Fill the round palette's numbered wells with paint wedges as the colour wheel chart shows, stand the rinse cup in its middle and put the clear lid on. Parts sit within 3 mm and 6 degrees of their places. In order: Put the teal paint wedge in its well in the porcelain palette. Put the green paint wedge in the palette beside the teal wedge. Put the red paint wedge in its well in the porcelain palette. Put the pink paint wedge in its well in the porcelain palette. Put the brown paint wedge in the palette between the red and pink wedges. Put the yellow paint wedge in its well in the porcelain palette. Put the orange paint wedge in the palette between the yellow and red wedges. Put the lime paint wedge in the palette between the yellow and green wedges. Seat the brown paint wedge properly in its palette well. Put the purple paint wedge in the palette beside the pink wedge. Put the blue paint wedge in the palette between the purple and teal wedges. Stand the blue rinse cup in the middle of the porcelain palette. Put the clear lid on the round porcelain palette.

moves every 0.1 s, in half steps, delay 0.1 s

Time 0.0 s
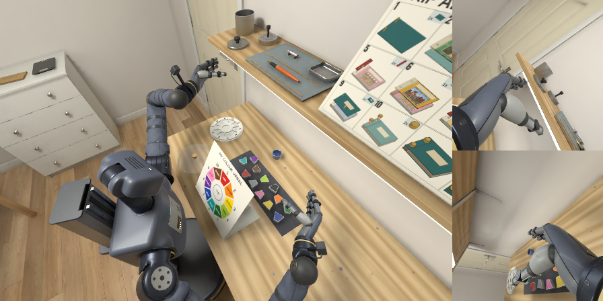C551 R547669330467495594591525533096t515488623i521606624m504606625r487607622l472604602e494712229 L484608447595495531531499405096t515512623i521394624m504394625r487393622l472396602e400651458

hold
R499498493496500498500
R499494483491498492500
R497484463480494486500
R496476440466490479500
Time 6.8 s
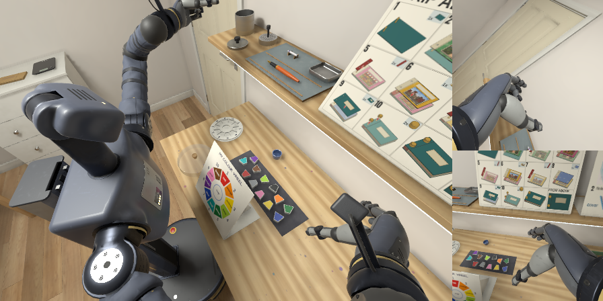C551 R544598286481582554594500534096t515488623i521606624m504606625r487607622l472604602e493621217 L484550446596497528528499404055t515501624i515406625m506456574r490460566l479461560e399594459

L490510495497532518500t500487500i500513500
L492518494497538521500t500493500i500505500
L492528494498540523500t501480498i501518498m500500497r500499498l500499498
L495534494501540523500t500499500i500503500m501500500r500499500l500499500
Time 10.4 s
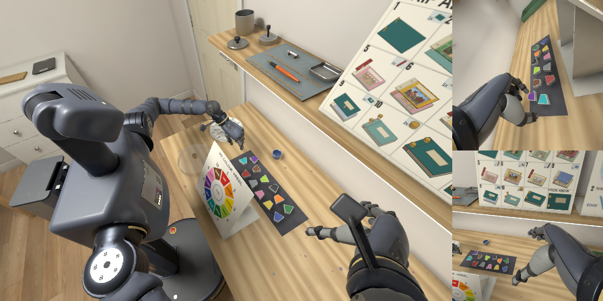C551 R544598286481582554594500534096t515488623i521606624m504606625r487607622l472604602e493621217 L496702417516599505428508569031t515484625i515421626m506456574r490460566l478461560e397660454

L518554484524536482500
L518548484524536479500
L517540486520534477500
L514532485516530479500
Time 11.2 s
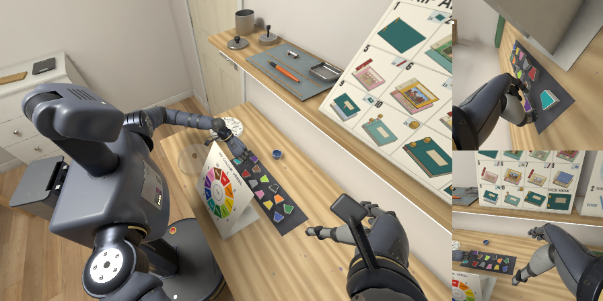C551 R544598286481582554594500534096t515488623i521606624m504606625r487607622l472604602e493621217 L503717412544588517463500593031t515484625i515421626m506456574r490460566l478461560e400667450

hold
L500498500
L500490500
L500482500
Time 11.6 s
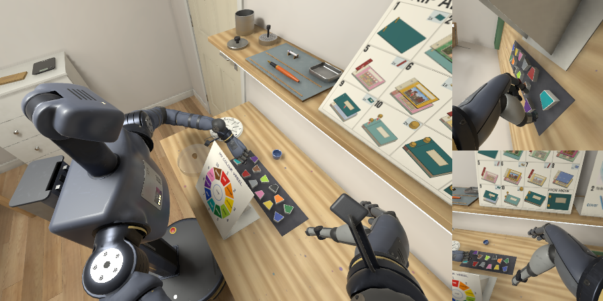C551 R544598286481582554594500534096t515488623i521606624m504606625r487607622l472604602e493621217 L503717412545588517464500593031t515484625i515421626m506456574r490460566l478461560e400667450

L497472500498502504500
L493466501495502510500
L486474502493502516500
L480492501492504525500
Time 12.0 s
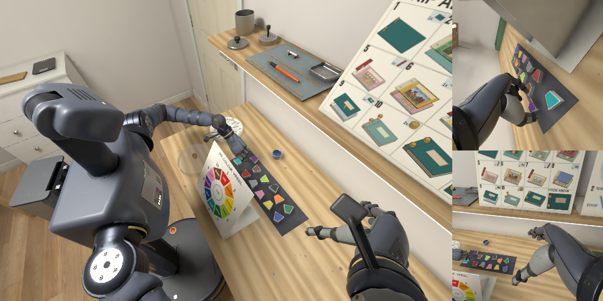C551 R544598286481582554594500534096t515488623i521606624m504606625r487607622l472604602e493621217 L502711412541590515465500594031t515484625i515421626m506456574r490460566l478461560e401664452

L479514503491504529500
L479530503489504528500
L483532501491502521500
L487522500496502514500
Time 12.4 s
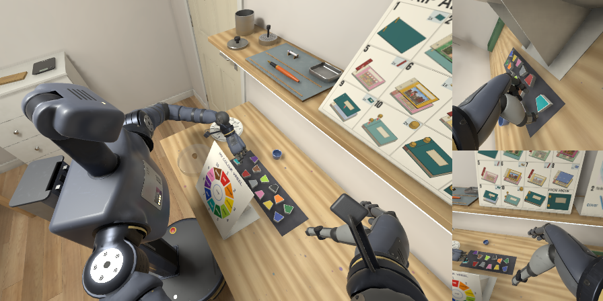C551 R544598286481582554594500534096t515488623i521606624m504606625r487607622l472604602e493621217 L496716412522597507468501595031t515484625i515421626m506456574r490460566l478461560e405664452

L494512500
hold
hold
hold
L500514503500498500500t500494500i500509500
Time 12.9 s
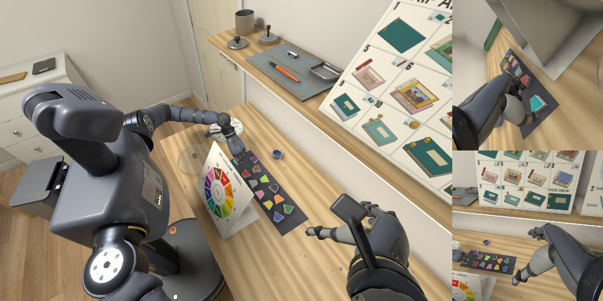C551 R544598286481582554594500534096t515488623i521606624m504606625r487607622l472604602e493621217 L495718412519598506469500595031t515484625i515421626m506456574r490460566l478461560e406665452

L500528503i500511500
L498526501t500494500i500506500
L500516500t500495500i500504500
Lt500496500i500501500
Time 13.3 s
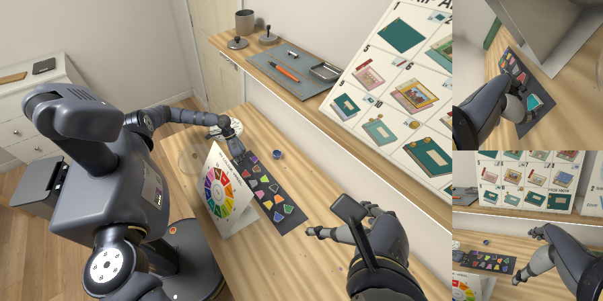C551 R544598286481582554594500534096t515488623i521606624m504606625r487607622l472604602e493621217 L495722412519598506468500595021t515479625i515430626m506456574r490460566l478461560e406666451

L498504501t500500499i500502500
Lt501495499i501507499m500500499r500500499l501500499
L500498500t501490498i502512497m500500497r500500497l501500497
L500488500t501487497i502514496m500500497
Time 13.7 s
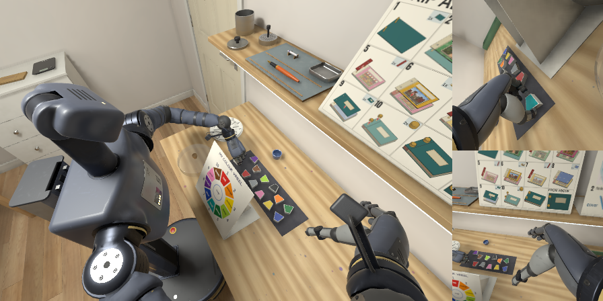C551 R544598286481582554594500534096t515488623i521606624m504606625r487607622l472604602e493621217 L495723412519598506468500595019t515477624i515431626m506456574r490460565l479461559e406667450

L500474503500498500500m500500497r500500497l501500497
L495458512500490500500t501486497i501513497m500500497r500500497
L487450524500480500500m500500497r500500497l500500498
L476454549500460500500m500500497r500500497l500500498
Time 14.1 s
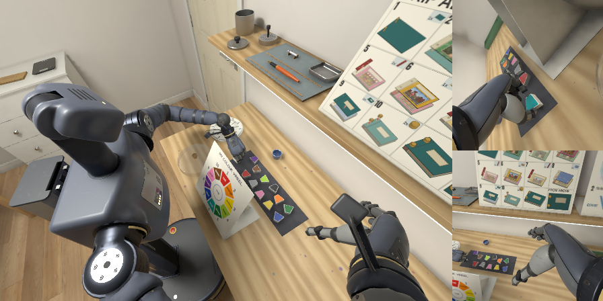C551 R544598286481582554594500534096t515488623i521606624m504606625r487607622l472604602e493621217 L495718413518598507465500594018t515477624i516432625m506456570r490460562l479460556e404664452

L466466568500444500500
L468482567500446500500m500500497r500499497l500499498
L474494556500454500500e468404524
L479498547500460500500m500500497l500499498e476426515
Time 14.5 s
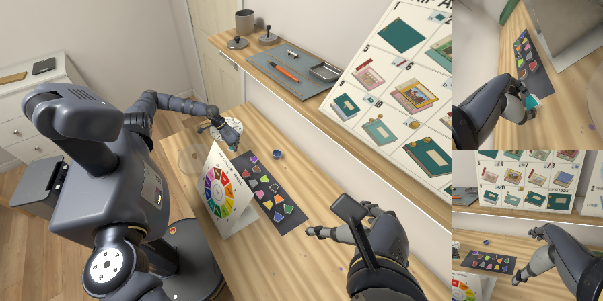C551 R544597286481582554594500534096t515488623i521606624m504606625r487607622l472604602e493621217 L488710428514598513432500573018t515477624i515432625m507456566r491459558l479460553e392641460

L482500544500462500500m500499498r499499499e463480497
L473502560500448500500e433544471
L456500590500428500500e408582445
L446504609501414502500m500499499r500499499l500499499e412592431
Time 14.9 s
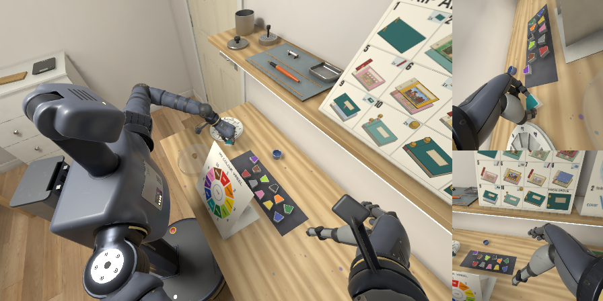C551 R544598286481582554594500534096t515488623i521606624m504606625r487607622l472604602e493621217 L483710440509598517411501545018t515477624i515432625m507455564r490458557l478459551e378647454

L447510614501410502500e437584433
L455516604501416502500
L460520592501426502500
L469520571501442502500
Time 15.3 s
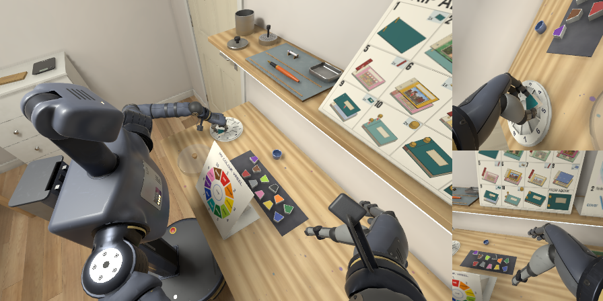C551 R544597286481582554594500534096t515488623i521606624m504606625r487607622l472604602e493621217 L472712460499598519400501490019t515477624i515432625m507455563r490458556l478458551e370659444

L478518545501462502500
L488516523501480502500
L497514508
L501510502
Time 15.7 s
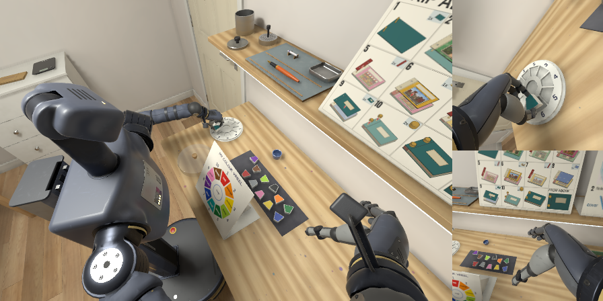C551 R544598286481582554594500534096t515488623i521606624m504606625r487607622l472604602e493621217 L467715471493598517408500460019t515477624i515432625m507455563r490458556l478458551e369666439

L502506499501500502500
hold
hold
L499500498498500501500
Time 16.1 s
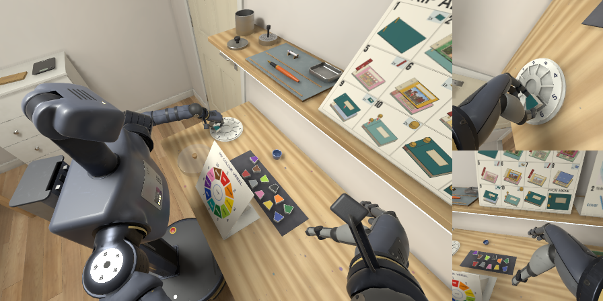C551 R544598286481582554594500534096t515488623i521606624m504606625r487607622l472604602e493621217 L467717471492598518409500460019t515477624i515432625m507455563r490458556l478458551e370666439

L499506498493500514500
L498510501490502525500
L501512502490502525500
L504514502493500516500
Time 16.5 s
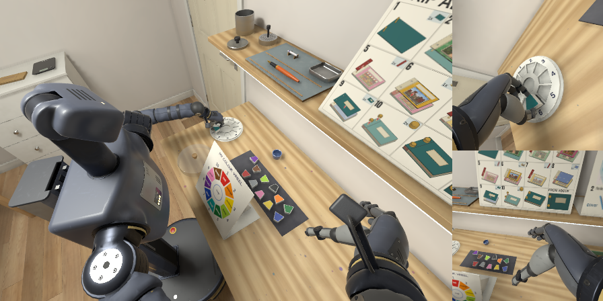C551 R544598286481582554594500534096t515488623i521606624m504606625r487607622l472604602e493621217 L466718471481597513409487461019t515477624i515432625m507455563r490458556l478458551e375663445

L505508503497500508500
L508502503498500501500
L504500502502500490500
L499502498507500481500
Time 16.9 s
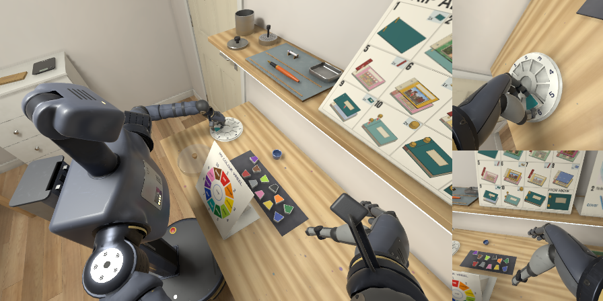C551 R544598286481582554594500534096t515488623i521606624m504606625r487607622l472604602e493621217 L467720472475596510410481461019t515477624i515432625m507455563r490458556l478458551e378662447

L492504497510500478500
L492506497509500479500
L496504498505500488500
L497502500
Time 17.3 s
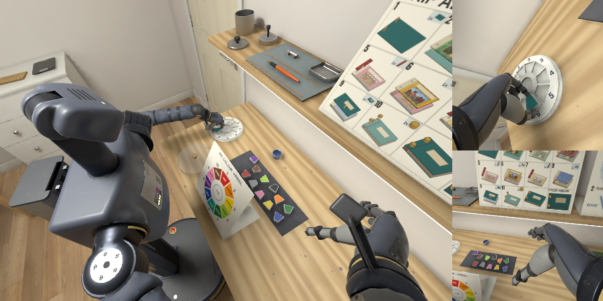C551 R544598286481582554594500534096t515488623i521606624m504606625r487607622l472604602e493621217 L467721471490598516408498460019t515477624i515432625m507455563r490458556l478458551e370667439

L500500500
hold
Lt500490498i501510498
L500498500t500497499i500503499
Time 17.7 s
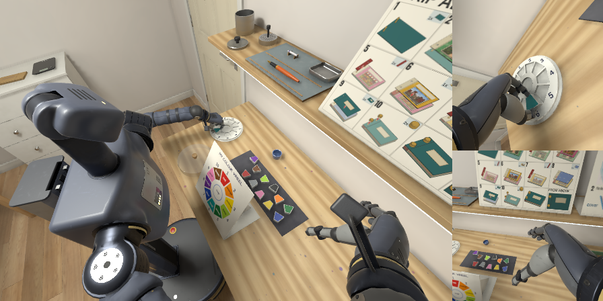C551 R544598286481582554594500534096t515488623i521606624m504606625r487607622l472604602e493621217 L467721471491598517408498460019t515477624i515432626m507455563r490458556l478458551e370667439

Lt500501500i500499500
Lt500502500i500498500
Lt500503500i500497500
L500498500t500504500i500496500
L500496500t500507500i500492500m500501505r500500503l500502504
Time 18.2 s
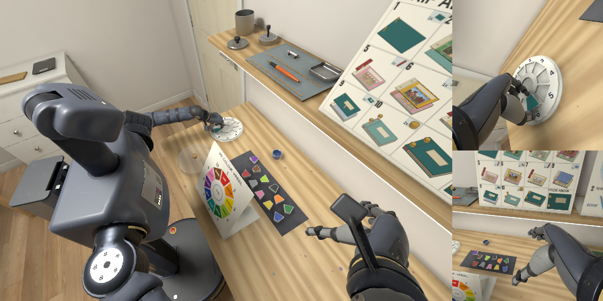C551 R544598286481582554594500534096t515488623i521606624m504606625r487607622l472604602e493621217 L467721471491598517408498460024t515481624i515428626m507455563r490458556l478458551e370667439

L500490500t500505500m500502507r500501504l500501503
L502484499m500502507r500500505l501502506
L509472492506506500500m500500506r500501504l500500503
L522464486513516500500m500500504r500500503l500500503
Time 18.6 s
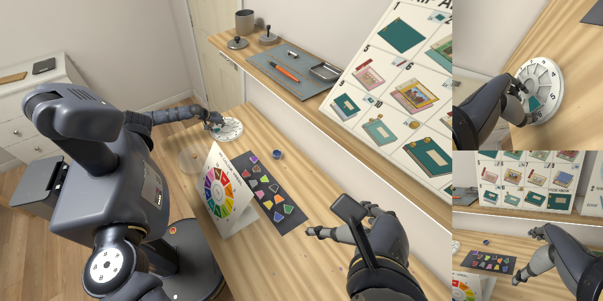C551 R544598286481582554594500534096t515488623i521606624m504606625r487607622l472604602e493621217 L467718471491598517408499461031t515485624i515421626m507457570r490458561l478460556e370666439

L543464474523534496500m500500503r500500502l500500502e512478524
L563472462533550493500r500500502
L576482453541562489500
L583492450542568485500r500501501l501500501
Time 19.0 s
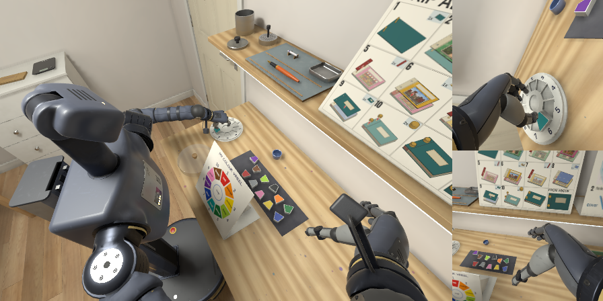C551 R544598286481582554594500534096t515488623i521606624m504606625r487607622l472604602e493621217 L478711466502593538401507489032t515486624i515421626m507457574r490459564l478460558e373663443

L584498447540570479500r500501501
L581500444535570473500r500501501
L579500438526568472500l500501501
L578500434519562470500r500500501
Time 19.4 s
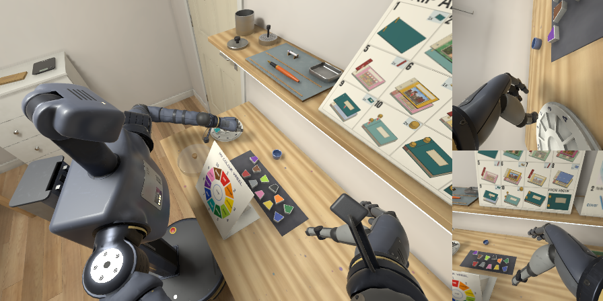C551 R544598286481582554594500534096t515488623i521606624m504606625r487607622l472604602e493621217 L498710455539576552411517542032t515486624i515421626m507457574r490460565l479460559e379660448

L579500427511556472500
L579500417505552475500
L573498414499546480500
L569498412495542485500
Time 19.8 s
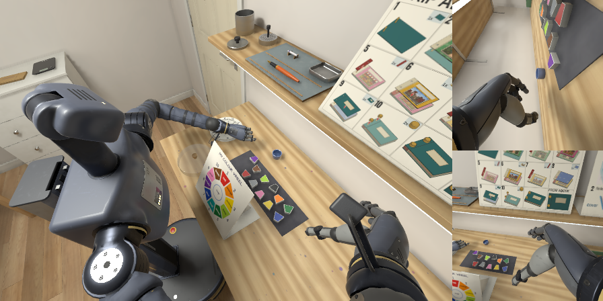C551 R544598286481582554594500534096t515488623i521606624m504606625r487607622l472604602e493621217 L518709435573561532443528577032t515486624i515421626m507457574r490460566l479461560e397658454

L564498409494540492500e595486513
L560500404492538497500
L558502392493540501500
L557500385497544505500e614482489
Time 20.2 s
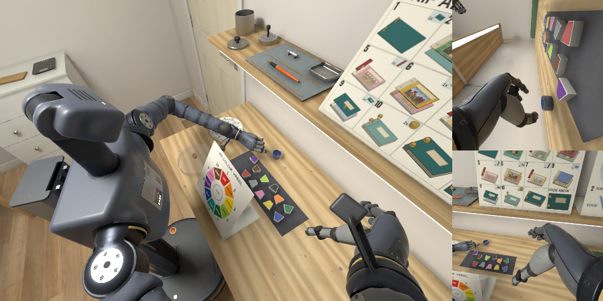C551 R544598286481582554594500534096t515488623i521606624m504606625r487607622l472604602e493621217 L532709413581559507468533589032t515486624i515421626m507457574r490460566l479461560e418656456

L552498379502548512500e623472481
L544500376507552515500e631460472
L537502377514556517500e637450460
L529502377520558517500
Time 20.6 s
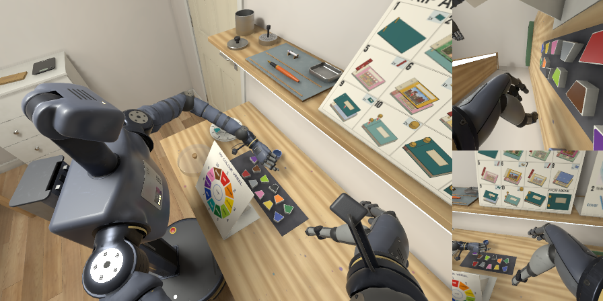C551 R544598286481582554594500534096t515488623i521606624m504606625r487607622l472604602e493621217 L542710386572566481501527596032t515486624i515421626m507457574r490460566l479461560e445649450

L524504374526558518500
L521510371530558519500
L518516374531554515500
L515522382529546512500
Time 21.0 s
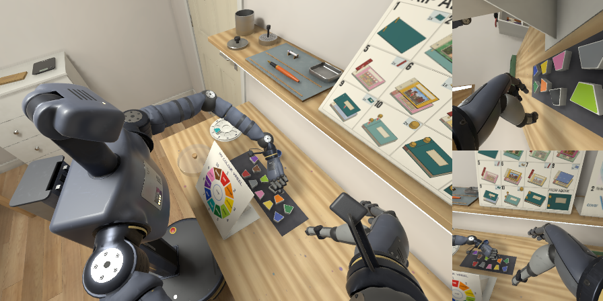C551 R544598286481582554594500534096t515488623i521606624m504606625r487607622l472604602e493621217 L546712362554578469535512593032t515486624i515421626m507457574r490460566l479461560e467641436

L512524403525534510500
L509520434516522507500
L506512464510512502500
L498506486
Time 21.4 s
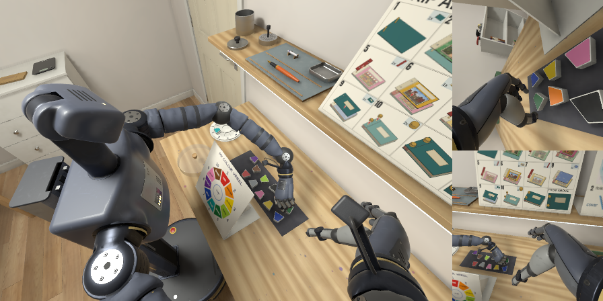C551 R544598285481582554594500534096t515488623i521606624m504606625r487607622l472604602e493621217 L548717344542586471555501583032t515486624i515421626m507457574r490460566l479461560e483639413

L497500497
hold
hold
L500516503t500492500i500508500
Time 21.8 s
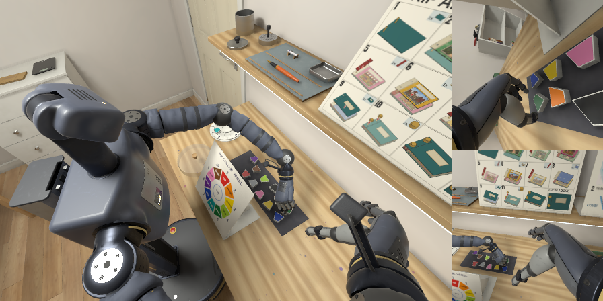C551 R544598286481582554594500534096t515488623i521606624m504606625r487607622l472604602e493621217 L548717343542586472556500583032t515486624i515421626m507457574r490460566l479461560e484639410

L500532506t500498500i500503500
L501530504t500493500i501507499m500500499r500500499l500499499
L501516502t500496500i500506500m500500501r499500500l501500500
L500506500500498500500i500505500m500500501r500500501
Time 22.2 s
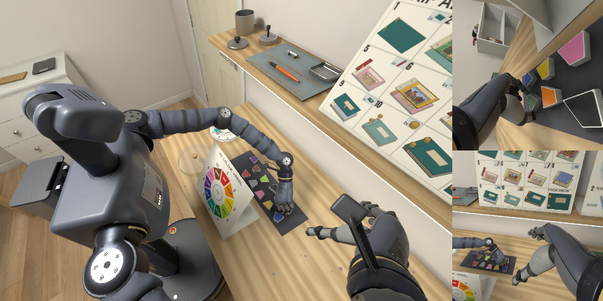C551 R544598286481582554594500534096t515488623i521606624m504606625r487607622l472604602e493621217 L548723344542586472556500583021t515479624i515429625m507457574r490460566l479461559e483643408

Lt500500501i500499500r500500501
Lt501496499i501504499m500500499r500500499l500500499
L500498500t501491498i501509498m500500497r500500497l500500498
L500488500t501487497i501513497l500500497
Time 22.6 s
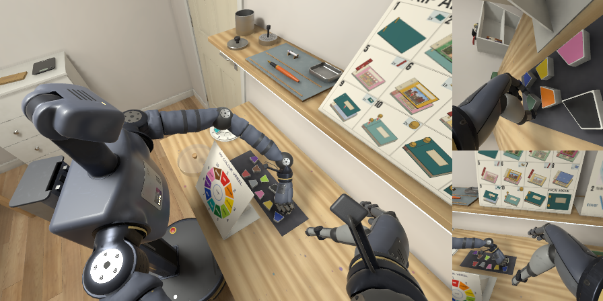C551 R544598286481582554594500534096t515488623i521606624m504606625r487607622l472604602e493621217 L548723344542586472555500583020t515478624i515430625m507457574r490460566l479461559e483643409

L500474503m500500497r500500497
L502458514498492501500t501487497i502512497m500500497r500500497l501499497
L503446531497478505500m500500497r500500497
L508450562491456511500t501488498m500500497r500500497l501499498
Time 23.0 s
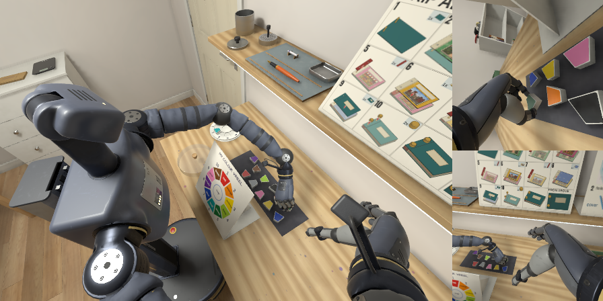C551 R544598285481582554594500534096t515488623i521606624m504606625r487607622l472604602e493621217 L548715347543587474549502587018t515477624i516431625m507457569r490460561l479460555e482637415

L510462589485436513500m500500497r500500497l500500498
L510480613479420515500
L509492627473410515500m500500497r500499497l500500498
L505500630471406509500
